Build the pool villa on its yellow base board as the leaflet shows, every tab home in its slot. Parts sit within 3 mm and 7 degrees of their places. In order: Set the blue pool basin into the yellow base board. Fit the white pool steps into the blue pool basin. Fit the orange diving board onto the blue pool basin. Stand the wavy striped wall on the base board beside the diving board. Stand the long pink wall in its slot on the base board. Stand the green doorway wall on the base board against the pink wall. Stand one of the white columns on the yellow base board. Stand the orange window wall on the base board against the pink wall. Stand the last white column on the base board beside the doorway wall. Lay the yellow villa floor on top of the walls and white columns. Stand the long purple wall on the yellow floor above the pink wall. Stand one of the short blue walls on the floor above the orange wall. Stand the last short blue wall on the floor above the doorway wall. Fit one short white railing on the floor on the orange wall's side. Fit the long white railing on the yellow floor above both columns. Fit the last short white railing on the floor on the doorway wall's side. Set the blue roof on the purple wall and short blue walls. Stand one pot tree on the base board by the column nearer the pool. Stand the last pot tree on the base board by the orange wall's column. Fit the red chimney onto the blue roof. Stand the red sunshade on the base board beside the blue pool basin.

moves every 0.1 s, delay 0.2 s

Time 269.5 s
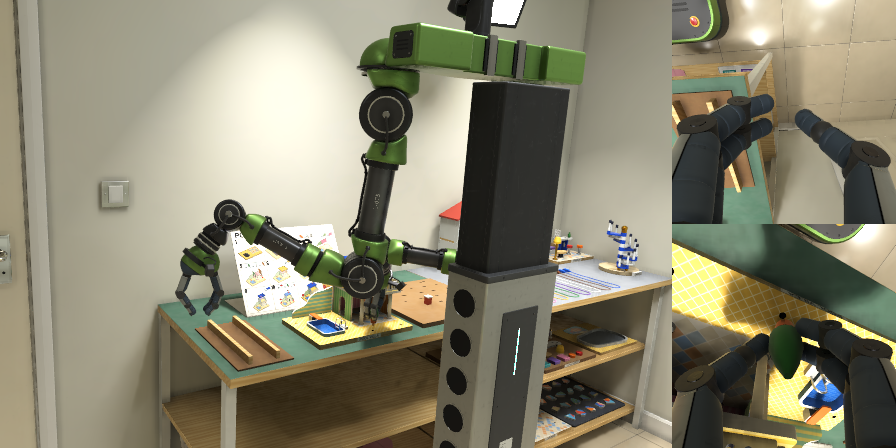C511 R536650673490600501454496411019t500481645i512518647m488516646e617590636 L421616574500600500408500460018t500518646i512483647m488483647e518590576

hold
hold
R501502500
R501504500
R501506500
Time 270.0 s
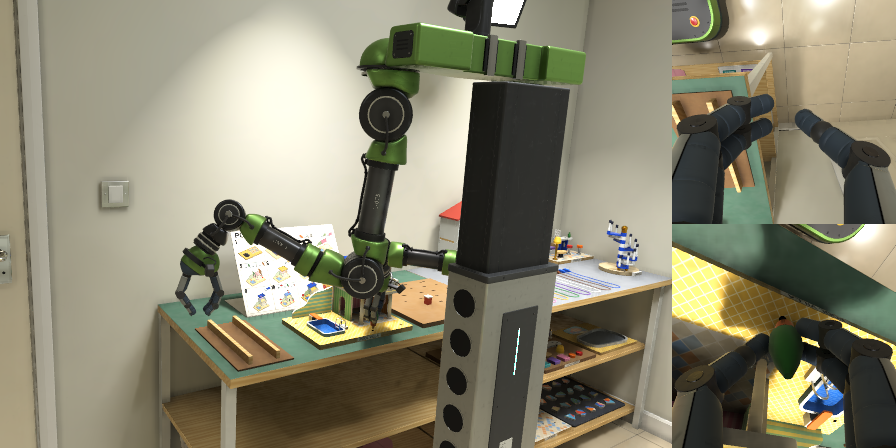C511 R536652673490599501454496411019t500481645i512518647m488516646e617590636 L421616574500600500408500460018t500518646i512483647m488483647e518590576

R501506500
hold
hold
hold
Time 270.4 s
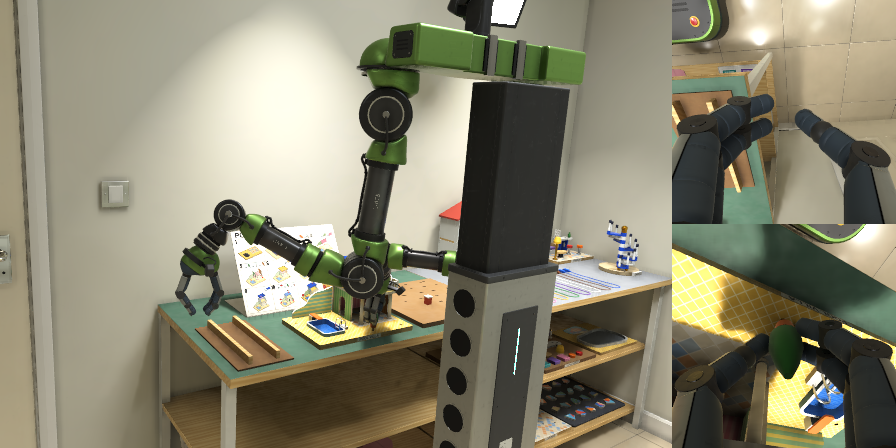C511 R536653673490599501454496411019t500481645i512518647m488516646e617590636 L421616574500600500408500460018t500518646i512483647m488483647e518590576

hold
R502500500
R502501500
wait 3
R501501499t500514495i500487496m500490497
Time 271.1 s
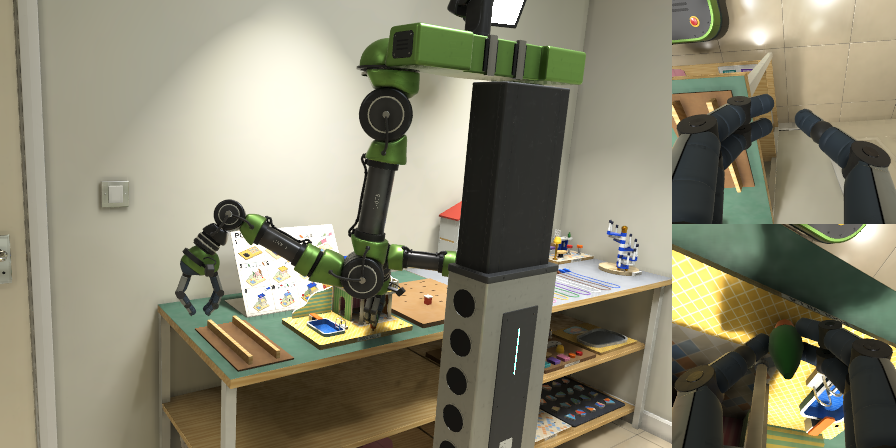C511 R536654673490599501454496411019t500481645i512518647m488516646e617590636 L421616574500600500408500460018t500518646i512483647m488483647e518590576

R501502499t500515494i500486495
R500504499
R500505499
R501506499
R501506499
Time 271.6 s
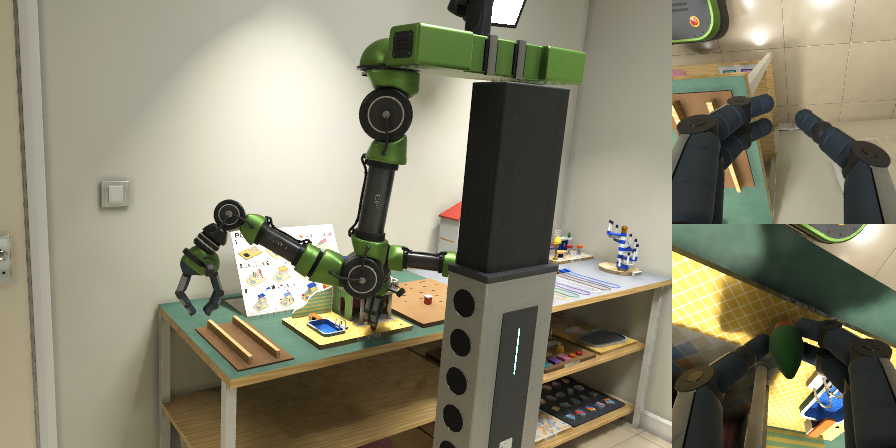C511 R536655673490599501454496411018t500482645i512518647m488516646e617590636 L421616574500600500408500460018t500518646i512483647m488483647e518590576

R501505499
hold
hold
hold
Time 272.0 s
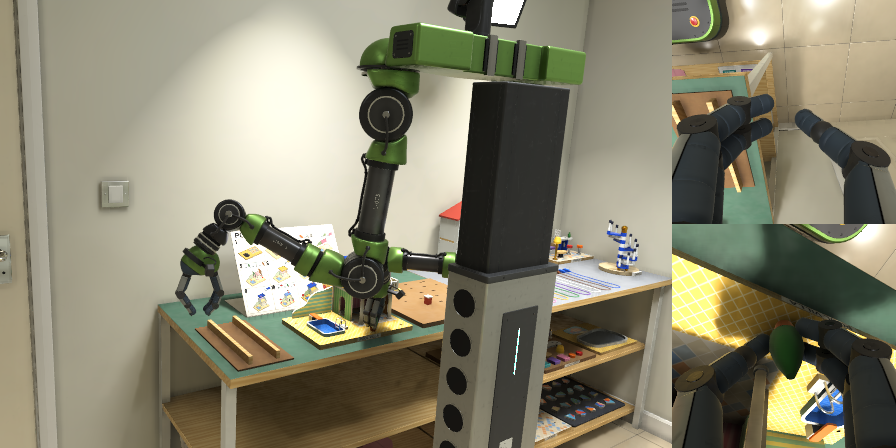C511 R536656673490599501454496411018t500482645i512518647m488516647e617590636 L421616574500600500408500460018t500518646i512483647m488483647e518590576

R501501500
R502499500t500511496i500490496m500492497
Rt500504499i500496499m500497499
R502499500t500499500i500501500m500501500
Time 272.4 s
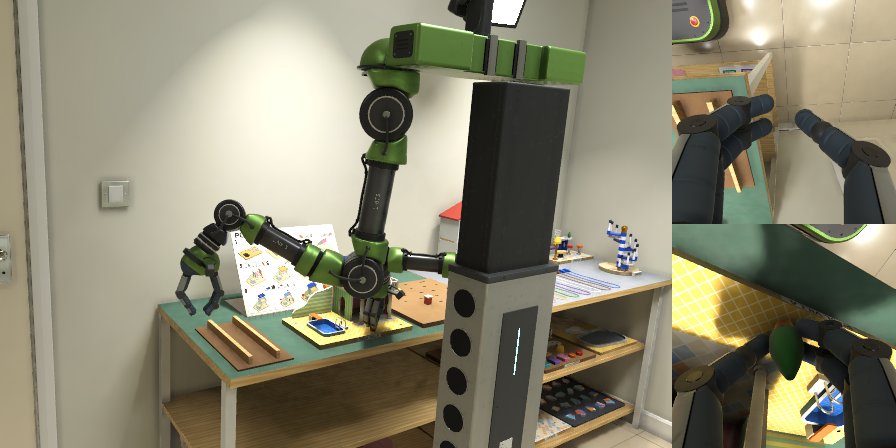C511 R536656673490599501454496411018t500482645i512518647m488516647e617590636 L421616574500600500408500460018t500518646i512483647m488483647e518590576

Rt500498500i500502500m500502500
Rt500497500i500503500m500503500
Rt500496500i500504500m500504500
Rt500492500i500507500m500510500
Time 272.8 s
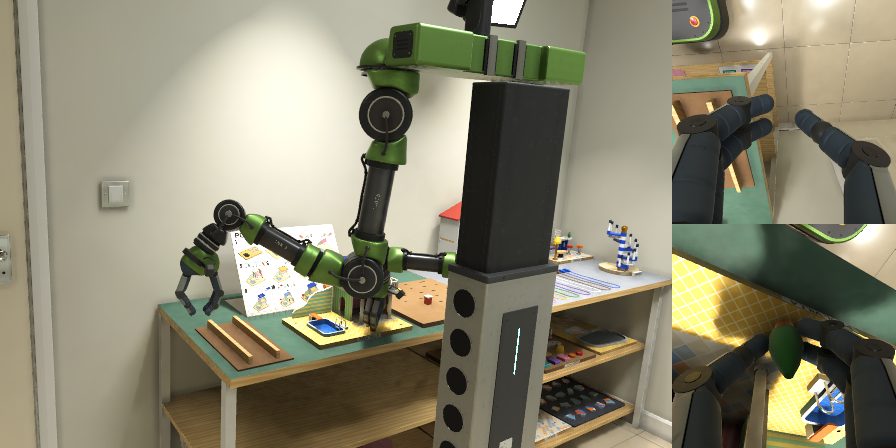C511 R536656673490599501454496411023t500479645i512520647m488518647e617590636 L421616574500600500408500460018t500518646i512483647m488483647e518590576

Rt500494500m500508500
hold
hold
R501497500
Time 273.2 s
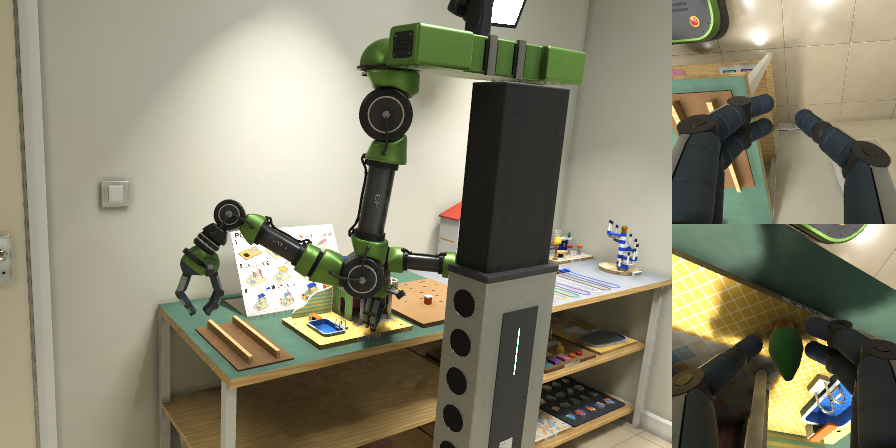C511 R536656673490599501454496411037t500472645i512526647m488526647e617590636 L421616574500600500408500460018t500518646i512483647m488483647e518590576

R501487500
R501473500
R502456501
R505443503
R512440508
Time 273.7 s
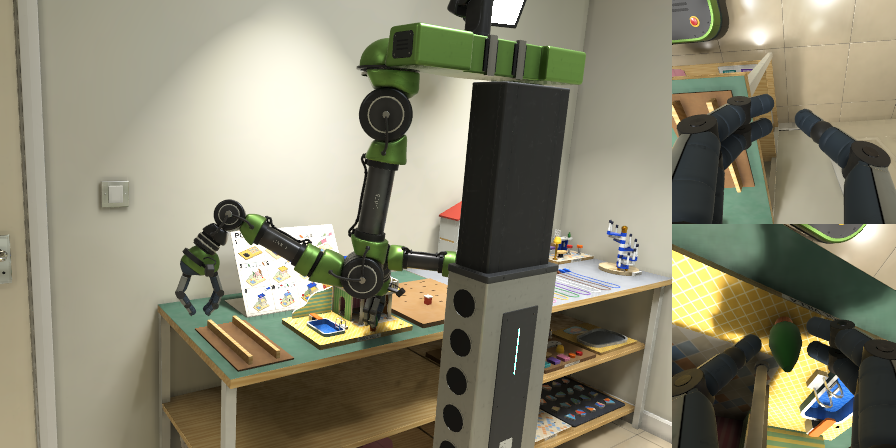C511 R536653673490599501454496411039t500472645i512527647m488527647e617590636 L421616574500600500408500460018t500518646i512483647m488483647e518590576

R521444516500500499500
R534457526
R545472535499500498500
R553487541
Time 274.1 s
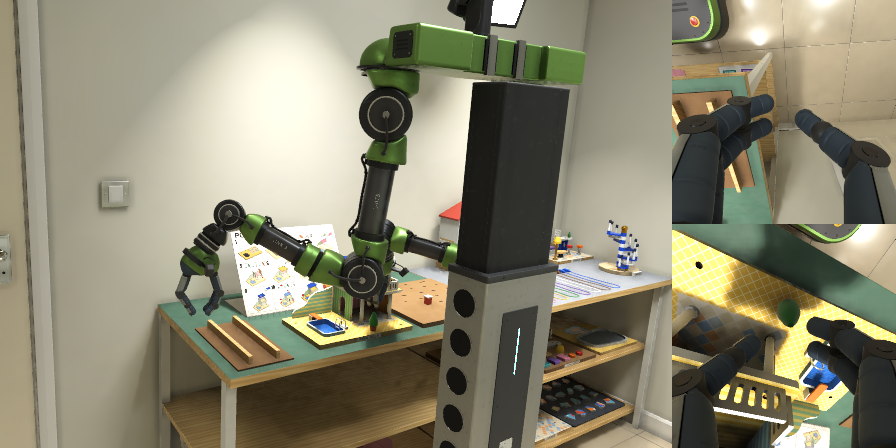C511 R538636675490599501454496411039t500472645i512527647m488527647e619590636 L421616574500600500408500460018t500518646i512483647m488483647e518590576

R557497544499500498500
R559503545500500498500
R560506545500500498500
R559508545500500498500
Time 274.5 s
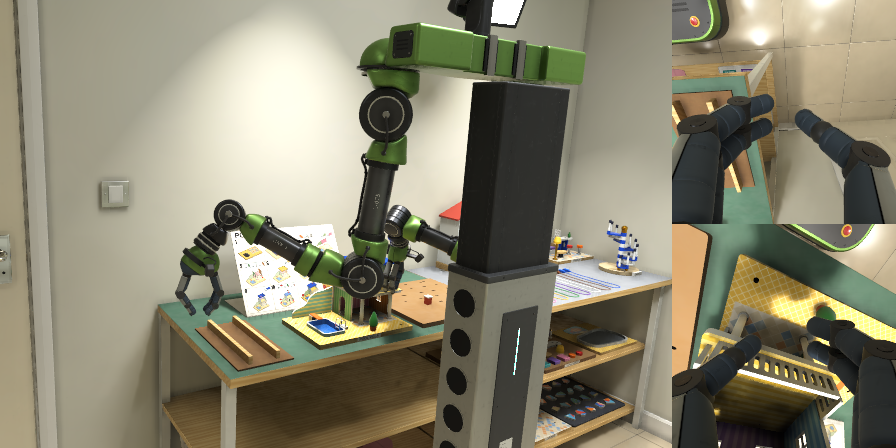C511 R553630686491600499454495411039t500472645i512527647m488527647e625590632 L421616574500600500408500460018t500518646i512483647m488483647e518590576

R559508546
R559509546500500498500
R559508546
R560509546500500498500
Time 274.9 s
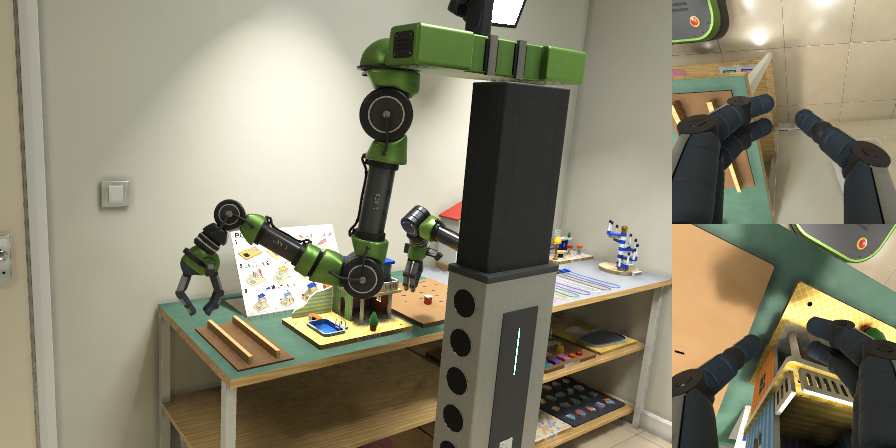C511 R571632699493600498455495411039t500472645i512527647m488527647e629589625 L421616574500600500408500460018t500518646i512483647m488483647e518590576

R560509546t500498501i500501500m500501500
R560509547501500498500
R559508547501500498500
R559508547m500501500
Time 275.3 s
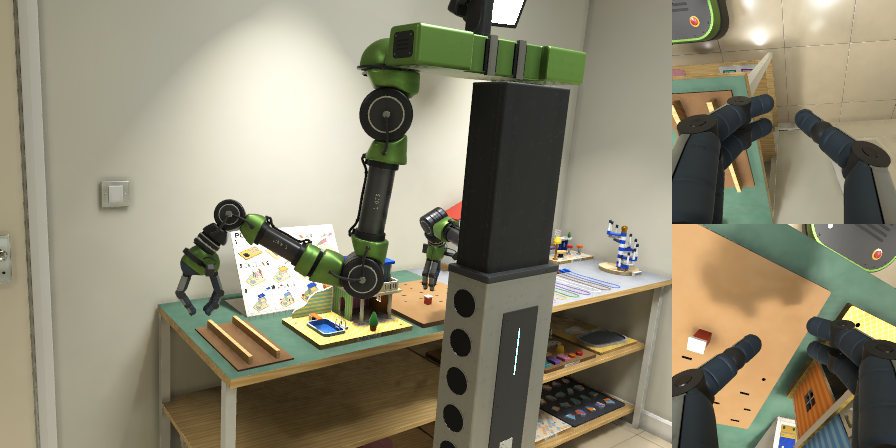C511 R589634712494600497455495411039t500471645i512528647m488527647e624589622 L421616574500600500408500460018t500518646i512483647m488483647e518590576

R559508547500500498500
R560509547500501498500
R560509547500501497500
R559508546
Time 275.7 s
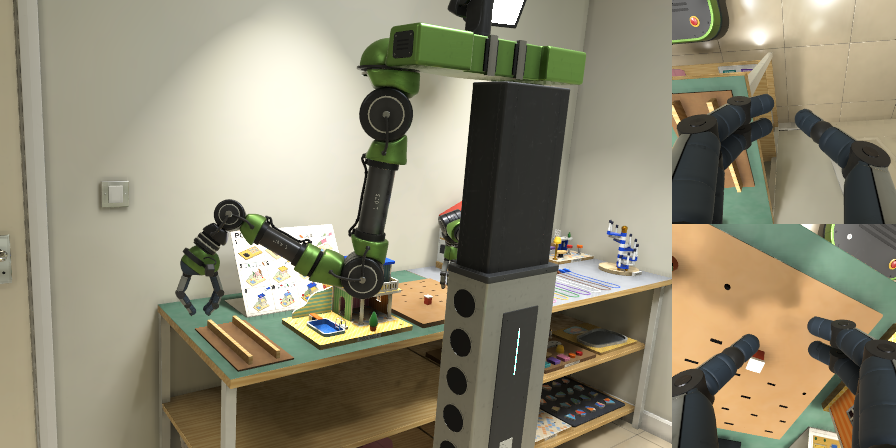C511 R607637726495600497455495411042t500470646i512528647m488528647e619590627 L421616574500600500408500460018t500518646i512483647m488483647e518590576

R556508543500500498500
R547510536
R536511527
R522509516500500499500
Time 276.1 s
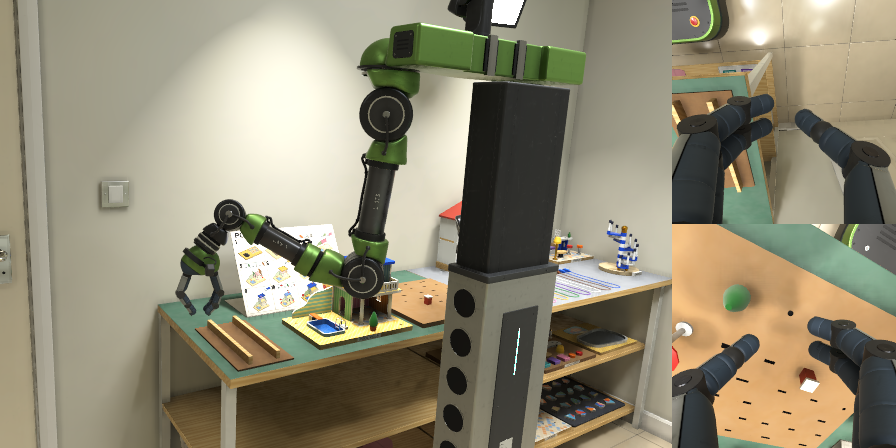C511 R625640739497600497454496411042t500470646i512528647m488529647e617590639 L421616574500600500408500460018t500518646i512483647m488483647e518590576

hold
hold
hold
hold
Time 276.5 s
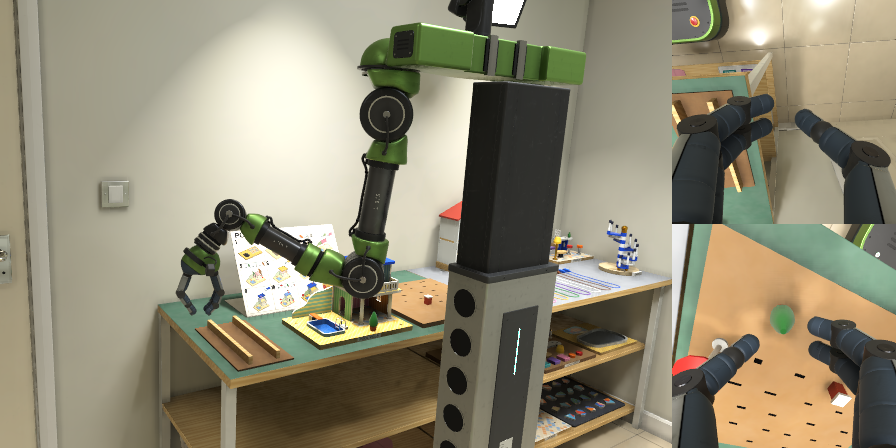C511 R635643746498600496454496411042t500470646i512528647m488529647e618590646 L421615574500600500408500460018t500518646i512483647m488483647e518590576

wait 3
R500499500
hold
hold
R500508499
R500516499
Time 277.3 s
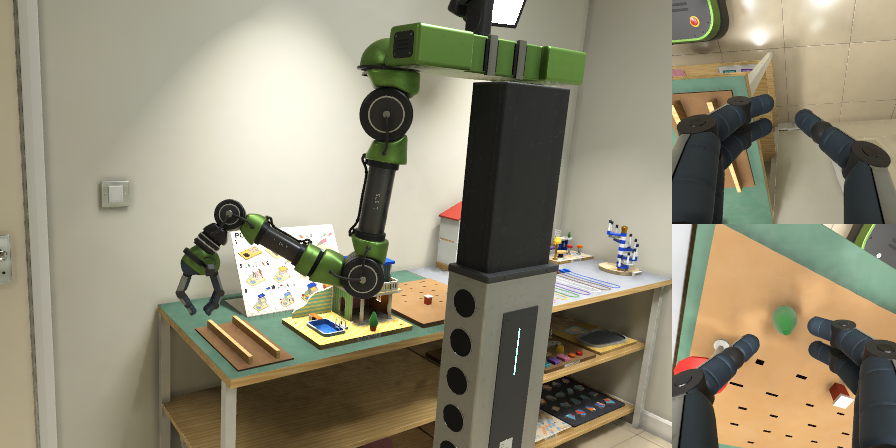C511 R635643746498600496454496411042t500470646i512528647m488529647e618590647 L421615574500600500408500460018t500518646i512483647m488483647e518590576

R500525499501500500500
R501530499
R501529499
R501525499t500505500i500495500m500495500
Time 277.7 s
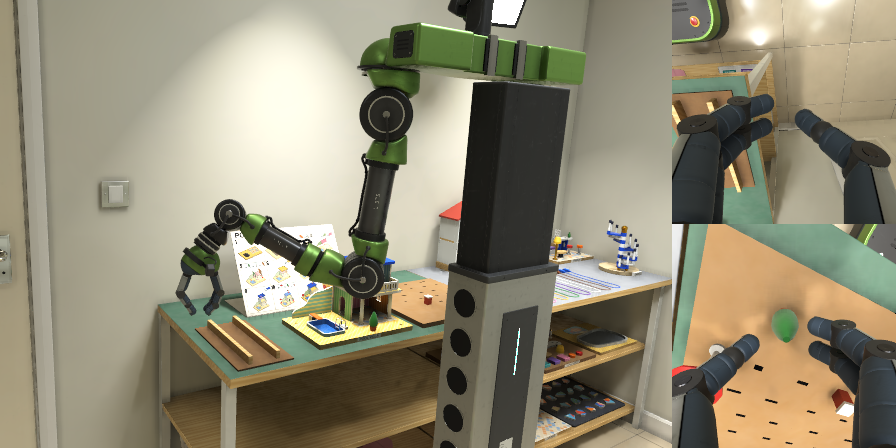C511 R635648746498600497454496411042t500470646i512528647m488529647e618590647 L421615574500600500408500460018t500518646i512483647m488483647e518590576

R501517499t500506500i500494500
R501510499t500506500i500494500m500495500
Rt500506500i500494500m500495500
R500500499t500506500i500494500m500495500
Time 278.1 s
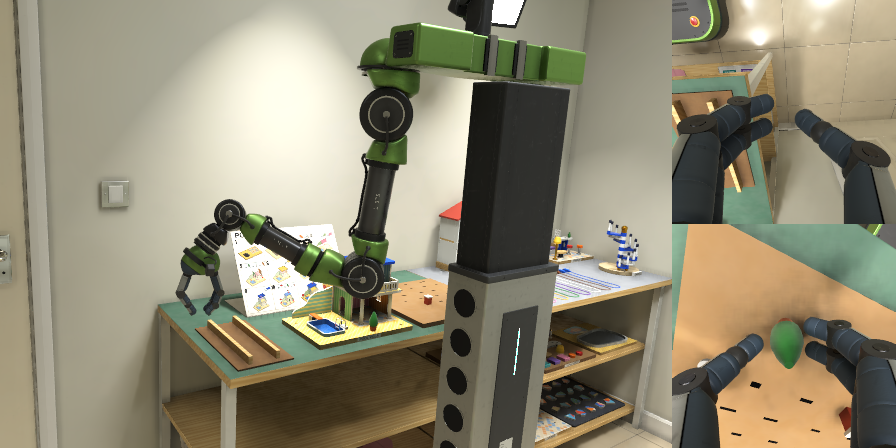C511 R635655746498600497454497411033t500474646i512524647m488525647e618590647 L421615574500600500408500460018t500518646i512483647m488483647e518590576

R500497499t500506500i500494500m500495500
R500494499t500506500i500494500m500495500
R500491499t500501499i500499499m500495500
R500488499m500494500
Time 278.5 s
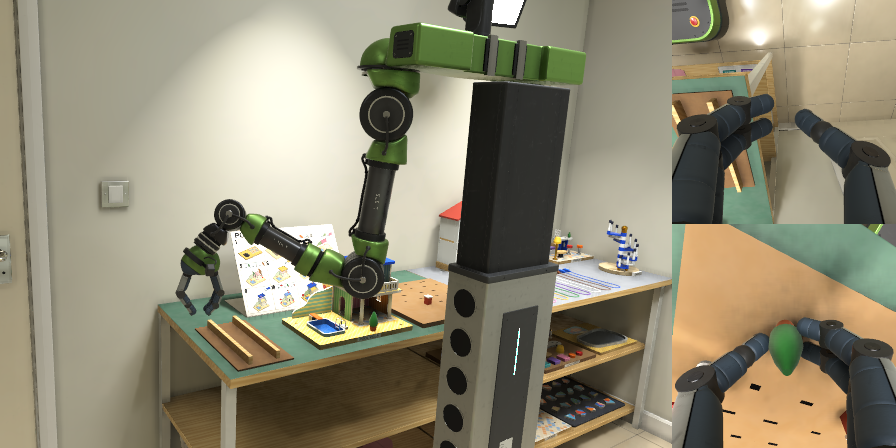C511 R635655746498600497454497411022t500480646i512519648m488519647e618590647 L421615574500600500408500460018t500518646i512483647m488483647e518590576

R501486499t500506498i500494498m500498499
R501486500t500511497i500492498m500497498
R501489499t500511497i500491498m500497498
Rm500495498
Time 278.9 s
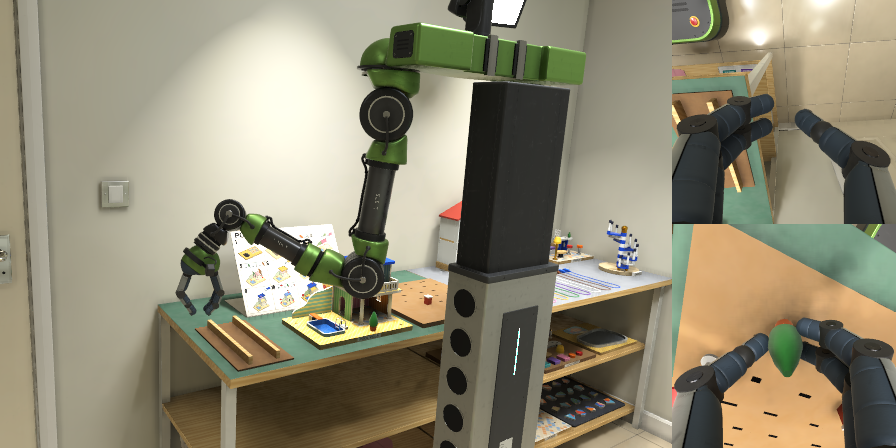C511 R635652746498600497454497411021t500480646i512519647m488517647e618590646 L421615574500600500408500460018t500518646i512483647m488483647e518590576

Ri500490497
hold
hold
R491492491500501500500
R479486482500503500500
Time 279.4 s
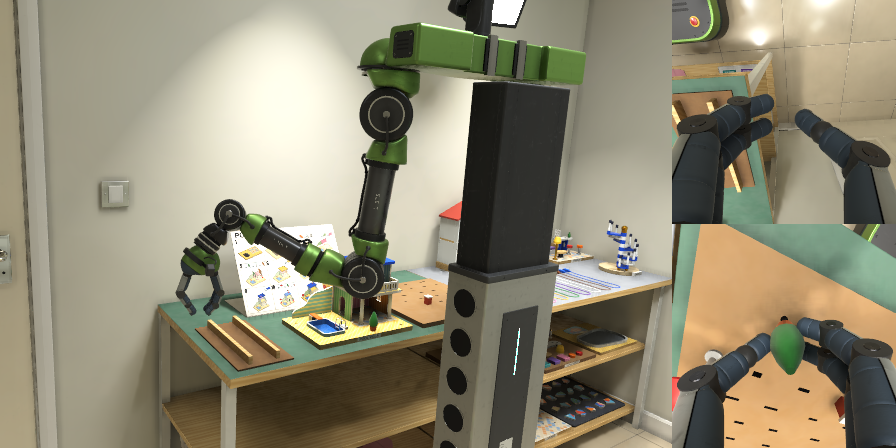C511 R635650746498600497454497411019t500482646i512519647m488518647e618590646 L421615574500600500408500460018t500518646i512483647m488483647e518590576

R464485469500505500500
R453489459500507500500
R446495453500507500500
R442499450500508501500i500489497m500494498
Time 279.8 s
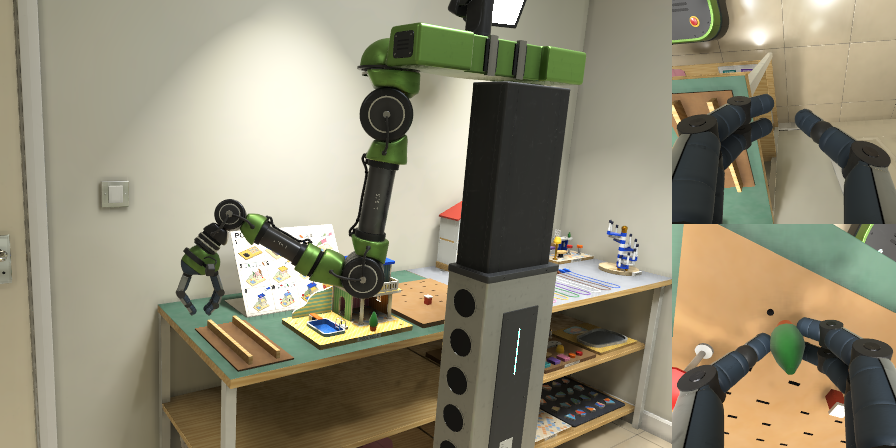C511 R630647742498600497452497412019t500482646i512519647m488518647e617590642 L421615574500600500408500460018t500518646i512483647m488483647e518590576

R442501449500508501500t500510497m500493498
R442503449500509501500t500511496i500488496m500492497
R442503449499509501500
R441503450499508501500
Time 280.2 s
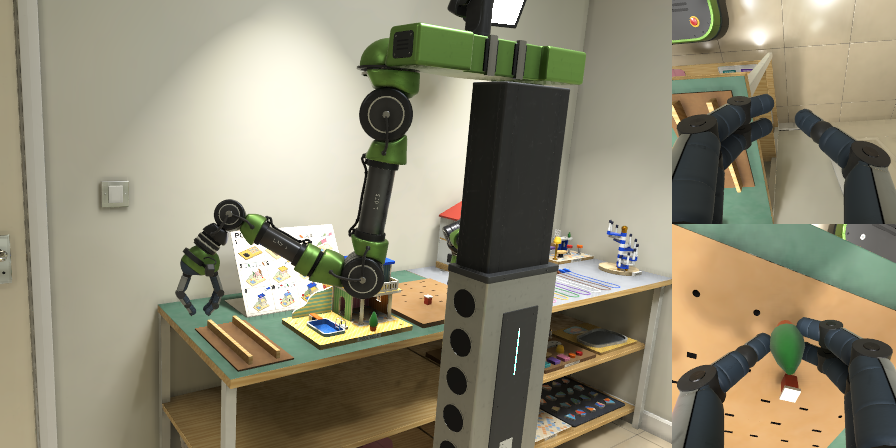C511 R612646729498600498445497416019t500482646i512519648m488517647e618590630 L421616574500600500408500460018t500518646i512483647m488483647e518590576

R441503450499508501500m500493498
R441503449500508501500
R441503449500509501500
R441503449500509501500
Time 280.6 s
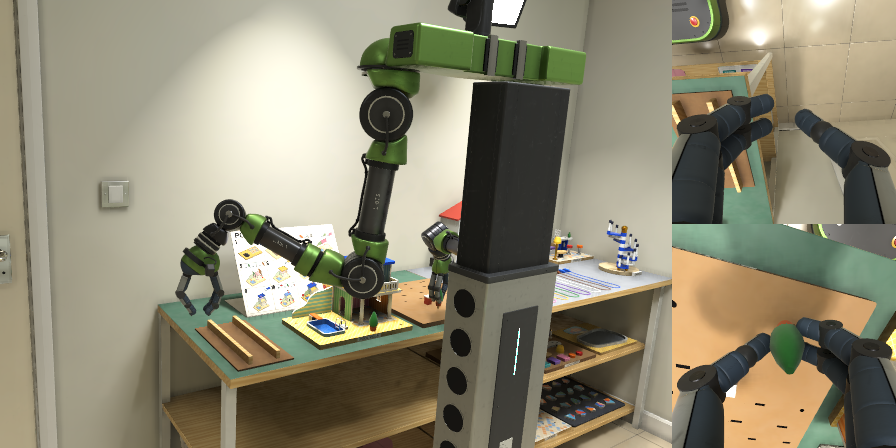C511 R593647714498600497438497422019t500482646i512519647m488517646e623589625 L421616574500600500408500460018t500518646i512483647m488483647e518590576

R442503450499508501500
R444504452499508501500
R454507460499506501500
R466511470499505501500
